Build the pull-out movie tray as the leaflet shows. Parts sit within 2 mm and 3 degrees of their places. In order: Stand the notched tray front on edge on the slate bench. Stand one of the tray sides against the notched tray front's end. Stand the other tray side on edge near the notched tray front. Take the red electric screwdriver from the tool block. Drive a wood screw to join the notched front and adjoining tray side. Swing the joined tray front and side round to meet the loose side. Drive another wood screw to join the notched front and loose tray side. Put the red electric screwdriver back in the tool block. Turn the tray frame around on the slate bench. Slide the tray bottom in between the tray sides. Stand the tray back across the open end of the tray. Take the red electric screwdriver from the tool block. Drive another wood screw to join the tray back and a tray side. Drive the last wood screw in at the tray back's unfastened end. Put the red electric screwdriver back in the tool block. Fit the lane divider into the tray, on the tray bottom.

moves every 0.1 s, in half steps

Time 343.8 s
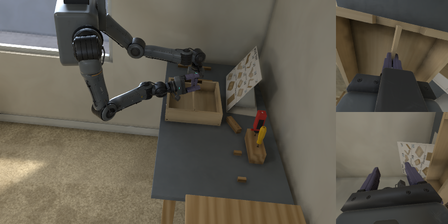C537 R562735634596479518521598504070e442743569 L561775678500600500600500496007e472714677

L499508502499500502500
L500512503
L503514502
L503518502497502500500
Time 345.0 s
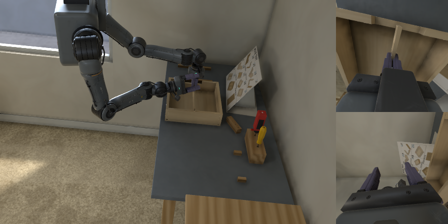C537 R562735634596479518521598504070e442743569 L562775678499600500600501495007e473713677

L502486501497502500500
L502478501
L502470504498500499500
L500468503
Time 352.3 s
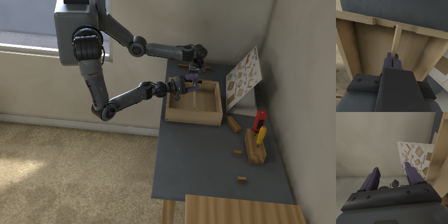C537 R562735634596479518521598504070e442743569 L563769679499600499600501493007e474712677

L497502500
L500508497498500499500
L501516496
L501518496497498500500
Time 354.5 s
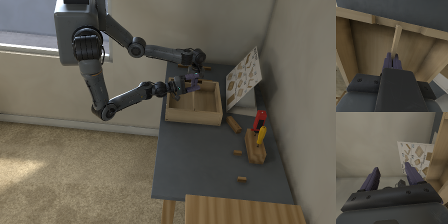C537 R562735634596479518521598504070e442743569 L562775678499600500600501495007e473713676

L504518501
L500498500497500500500
hold
L500498500496500499500
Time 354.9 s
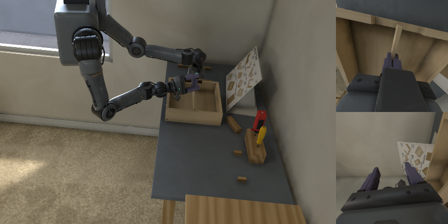C537 R562735634596479518521598504070e442743569 L562775678499600499600501495007e474712676

hold
hold
hold
L503492500
L503484500497500500500
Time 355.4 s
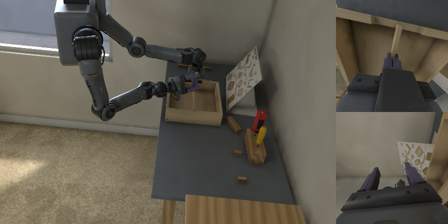C537 R562735634596479518521598504070e442743569 L562774678499600498600501495007e474712676

L503474502
L502470504
L502468504500500500500
L500470503
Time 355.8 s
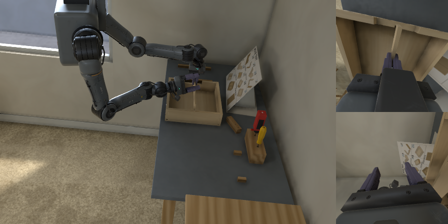C537 R562735634596479518521598504070e442743569 L562768679499600498600501495007e474712677

L500478503
L500486500
L500492500
hold
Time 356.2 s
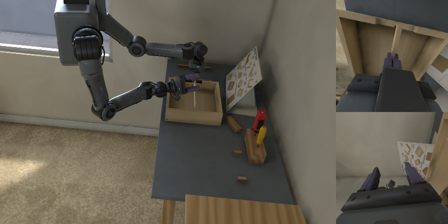C537 R562735634596479518521598504070e442743569 L562765679499600498600501495007e474712678

hold
hold
hold
L503508500
L504518501497500500500
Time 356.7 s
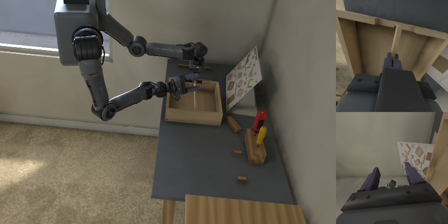C537 R562735634596479518521598504070e442743569 L563766679499600498600501495007e474712678

L503518500
L501514498500500500500
L500508500
L499502502500502500500
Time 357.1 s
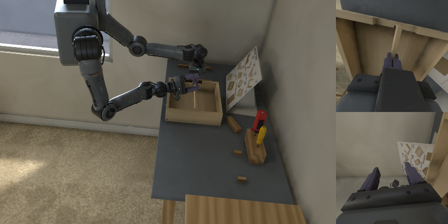C537 R562735634596479518521598504070e442743569 L563769679499600497600501495007e475711677

L499498502500504500500
hold
L498500499500502500500
L497502500500502500500
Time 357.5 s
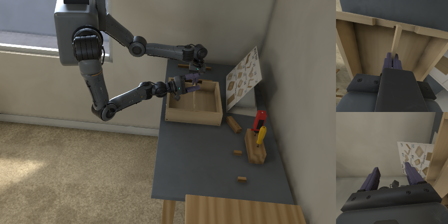C537 R562735634596479518521598504070e442743569 L563769679499600498600501492007e474712677

L498508499
L501516496498498499500
L502518494
L501518496497498500500
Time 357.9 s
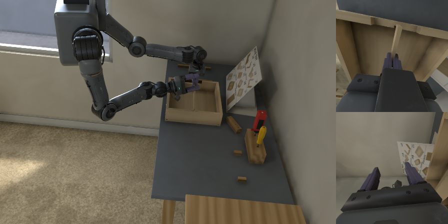C537 R562735635596479518521598504070e442743569 L563772679499600497600501493007e474712677

L501518496
L501518496
L498510496500498500500
hold
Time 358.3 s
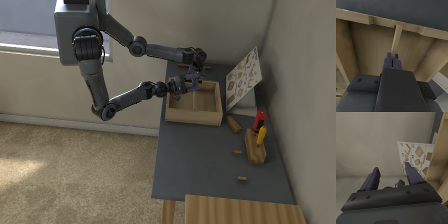C537 R562735634596479518521598504070e442743569 L563775678499600497600501494007e474711676

L496504499497498500500
L496502499
L493504500
L493504500499496502500
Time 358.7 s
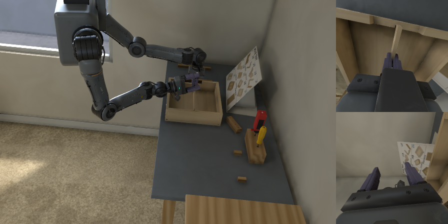C537 R562735634596479518521598504070e442743569 L562775678499600497600500494007e474712676

L493504500
L493504500
L494504501497498500500
hold
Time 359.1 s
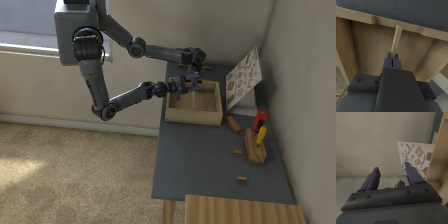C537 R562735634596479518521598504070e442743569 L562775678500600497600500496007e473713676

hold
L497506500
L500510500499500502500
L502512501
L502516501497502500500
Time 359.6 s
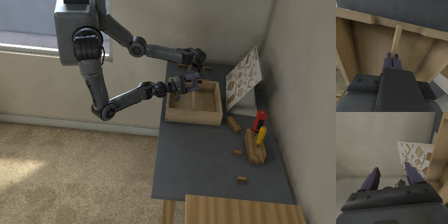C537 R562735634596479518521598504070e442743569 L562775678498600499600502495007e474712676

L503520502
L500498500497500500500
hold
hold
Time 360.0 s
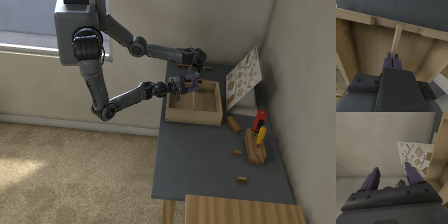C537 R562735634596479518521598504070e442743569 L562775678498600498600502495007e474711676

L500500500498500499500
hold
hold
L502496501496500499500
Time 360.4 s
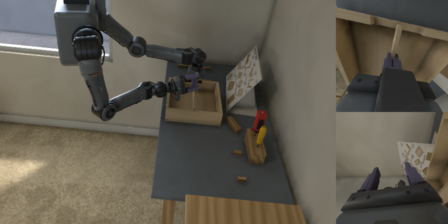C537 R562735634596479518521598504070e442743569 L562775678499600497600501495007e474712676

L502494501
L500494500496500499500
L501494498496500499500
L501496496
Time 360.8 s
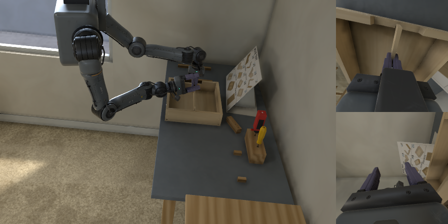C537 R562735634596479518521598504070e442743569 L562774678500600494600500495007e474712676

L501498496
L502500494499500502500
L502502494
L502504497
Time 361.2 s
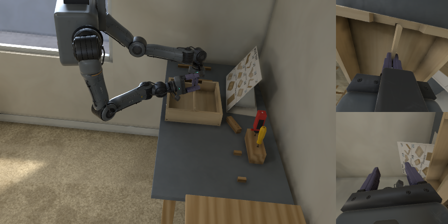C537 R562735634596479518521598504070e442743569 L562774677499600493600501494007e474711676

L500506500497500500500
hold
L497504500
L496504502498498499500
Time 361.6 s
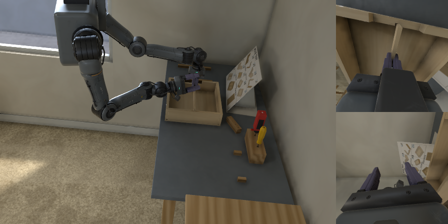C537 R562735634596479518521598504070e442743569 L562774677499600493600501494007e474711676

L494504501
L494504501
L494504501497498500500
hold
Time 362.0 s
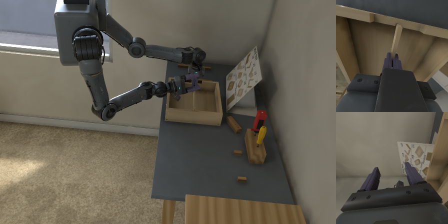C537 R562735634596479518521598504070e442743569 L562774677500600493600500495007e473713676

hold
hold
L498500499499498502500
hold
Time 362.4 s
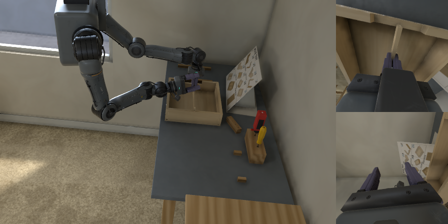C537 R562735634596479518521598504070e442743569 L562775678500600492600500495007e473713676

hold
hold
L498504499
L498510499502500501500
L500512500
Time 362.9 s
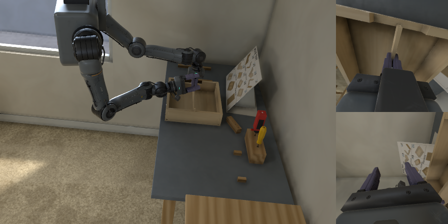C537 R562735634596479518521598504070e442743569 L562776677499600493600500495007e473712676

L502510501
L502508501
L502510501
L500510500
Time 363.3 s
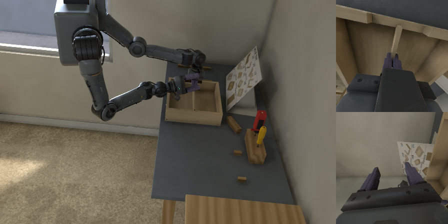C537 R562735634596479518521598504070e442743569 L562779678499600493600501495007e474711676

L500510500
L500510500
L502510501
L502510501
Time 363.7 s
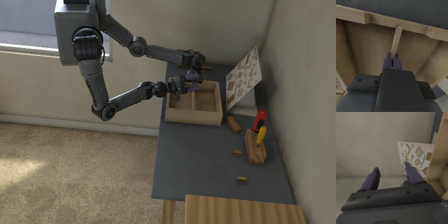C537 R562735634596479518521598504070e442743569 L562781677499600493600501495007e474711676

L502510501
L502510501500500500500
L500512500
L502512501
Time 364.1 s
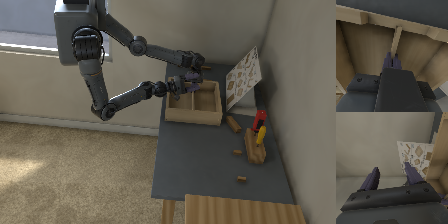C537 R562735634596479518521598504070e442743569 L562783677499600493600501495007e475710676

L502510501
L502510501
L502510501
L502510501
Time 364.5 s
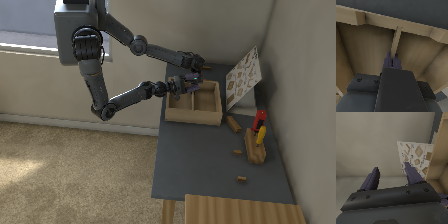C537 R562735634596479518521598504070e442743569 L562786677499600493600501495007e476709676

L502510501
hold
L502498501500500500500
L502498501498500499500
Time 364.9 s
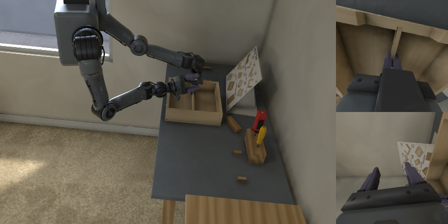C537 R562735634596479518521598504070e442743569 L562786678499600495600501495007e476709676

hold
hold
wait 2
L502500501499500502521
hold
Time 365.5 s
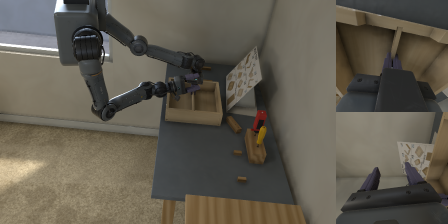C537 R562735634596479518521598504070e442743569 L562786677499600494600501495007e476709676

L502500501498500499500
hold
hold
hold
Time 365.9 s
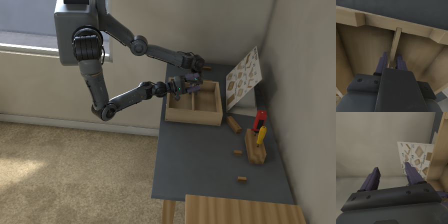C537 R562735634596479518521598504070e442743569 L562786678499600494600500495028e476709676

R498500499 L498498499
R484496488 L497486500
R464494475 L499472502
R439490458 L500452503
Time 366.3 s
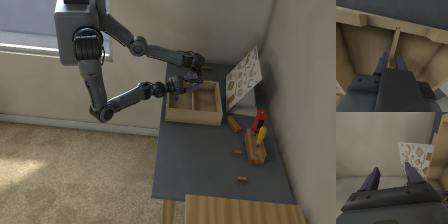C537 R558734632596479518521598504070e439744565 L562783678500600493600500495028e475711676

R421486445 L499432504
R416484441 L499422504
R423484446 L499422504
R443488459 L502426504
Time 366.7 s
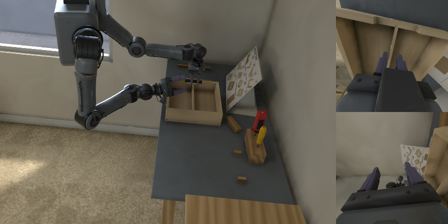C537 R541731620596480518520598504070e424744551 L562767679500600493600500495028e474712677

R465492473 L502434504
R484494488 L502450504
L500468503
R499500502 L500486503
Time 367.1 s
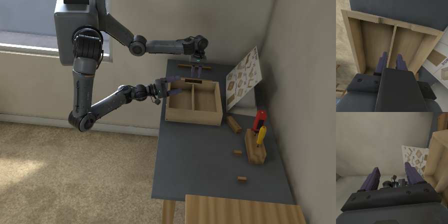C537 R536730616596479518520598504070e420743546 L562756680499600493600500495028e474711679

hold
L500500500
hold
hold
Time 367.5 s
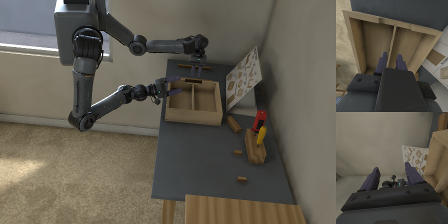C537 R536730616596479518521598504070e420743547 L562755680499600493600500495028e475711680

hold
hold
hold
hold
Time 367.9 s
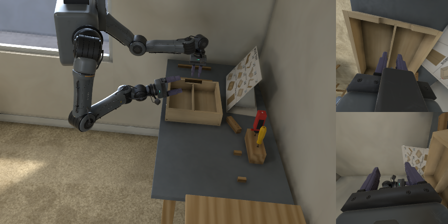C537 R536730616596479518521598504070e420743547 L562755680499600493600500495028e475711679

done
